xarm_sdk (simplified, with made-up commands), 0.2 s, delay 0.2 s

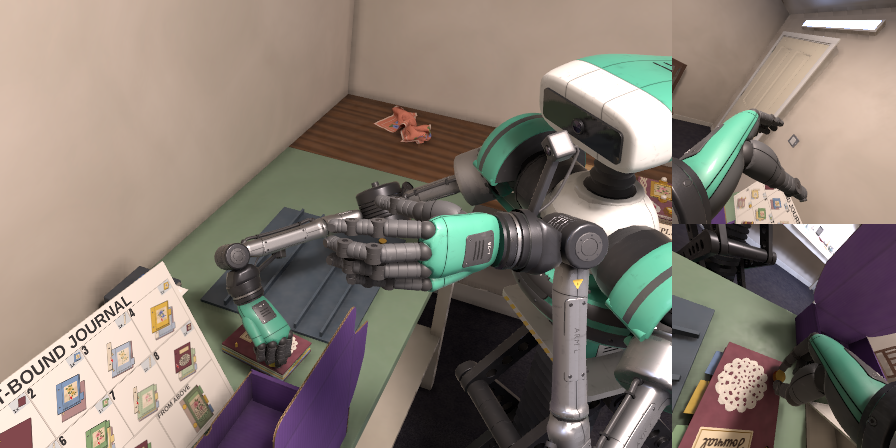R 515 -185 43, 1 0 -100, -49 87 0, 6, tips 14 31 124, 15 61 125, 7 44 72, -10 40 63, -21 39 57. L 500 179 610, 73 -67 -11, -68 -70 -22, 96, tips 15 12 123, 21 -106 124, 4 -106 125, -13 -107 122, -28 -104 102. Base. Camera 708 705 979, -27 -79 -56, -96 28 6
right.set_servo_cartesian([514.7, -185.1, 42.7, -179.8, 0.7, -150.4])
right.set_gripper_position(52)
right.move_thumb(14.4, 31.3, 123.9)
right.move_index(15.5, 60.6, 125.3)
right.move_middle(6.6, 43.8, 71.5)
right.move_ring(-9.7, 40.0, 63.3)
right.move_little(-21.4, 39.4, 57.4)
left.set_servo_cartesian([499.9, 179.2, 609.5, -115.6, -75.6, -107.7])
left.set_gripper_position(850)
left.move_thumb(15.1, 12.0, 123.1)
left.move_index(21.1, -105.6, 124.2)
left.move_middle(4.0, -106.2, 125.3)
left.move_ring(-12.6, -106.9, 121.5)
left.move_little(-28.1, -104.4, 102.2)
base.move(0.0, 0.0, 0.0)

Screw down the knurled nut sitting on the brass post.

right.set_servo_cartesian([515.0, -189.4, 39.5, -179.7, 0.7, -183.2])
right.set_gripper_position(0)
right.move_thumb(15.7, 43.7, 120.3)
right.move_index(17.4, 47.9, 121.4)
right.move_middle(6.6, 43.9, 67.0)
right.move_ring(-9.7, 40.0, 58.9)
right.move_little(-20.8, 39.6, 54.4)
left.set_servo_cartesian([499.7, 178.9, 609.7, -115.5, -75.6, -107.8])
